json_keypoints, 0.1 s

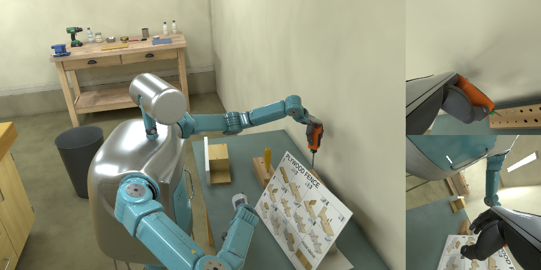R 356 32 183, 25 52 -82, -36 83 43, 40, tips 15 20 125, 21 74 125, 4 75 125. L 639 447 246, 6 -3 -100, -74 -68 -2, 35, tips 26 -22 124, 22 -73 126, 2 -69 124. Base. Camera 408 -983 1055, -16 87 -47, 99 14 -8
{"right": {"points": [326.2, -31.2, 280.8, 366.4, 6.7, 170.2, 345.2, 56.5, 195.7], "thumb": [15.3, 19.6, 124.5], "index": [20.9, 74.3, 125.2], "middle": [3.9, 74.6, 125.0]}, "left": {"points": [632.1, 450.8, 365.9, 619.0, 428.9, 245.4, 659.4, 466.0, 246.8], "thumb": [26.4, -21.5, 124.1], "index": [22.1, -73.2, 125.8], "middle": [2.4, -69.5, 124.4]}, "base": [0.0, 0.0, 0.000]}

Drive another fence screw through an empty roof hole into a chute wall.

{"right": {"points": [326.0, -31.5, 280.8, 366.3, 6.5, 170.2, 345.0, 56.3, 195.8], "thumb": [15.0, 19.9, 124.1], "index": [21.2, 74.5, 124.8], "middle": [4.0, 73.9, 125.1]}, "left": {"points": [649.8, 450.8, 351.2, 645.9, 433.5, 230.9, 669.7, 465.2, 232.1], "thumb": [26.7, -43.5, 118.1], "index": [21.1, -57.7, 122.5], "middle": [2.7, -64.7, 123.1]}}
